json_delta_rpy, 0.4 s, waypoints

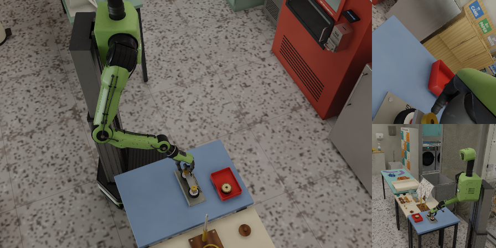R 328 -370 79, 4 -35 -94, 99 12 0, 18, tips 16 24 124, 15 70 125, 6 44 74, -10 40 66. Base. Camera 302 -1341 1882, 1 57 -82, 100 -2 0

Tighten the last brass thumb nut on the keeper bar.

{"arm": {"position": {"x": -1.5, "y": -0.2, "z": 0.2}, "rotation": {"roll": -4.4, "pitch": -0.4, "yaw": 8.1}, "grip": 0.19, "thumb": {"thumb_x": -0.9, "thumb_y": -0.4, "thumb_z": 0.0}, "index": {"index_x": -0.2, "index_y": 0.4, "index_z": -0.2}, "middle": {"middle_x": 0.0, "middle_y": 0.0, "middle_z": 0.1}, "ring": {"ring_x": 0.0, "ring_y": 0.0, "ring_z": -0.7}}, "base": {"forward": -0.1, "left": 0.0, "turn_left": 0.0}}
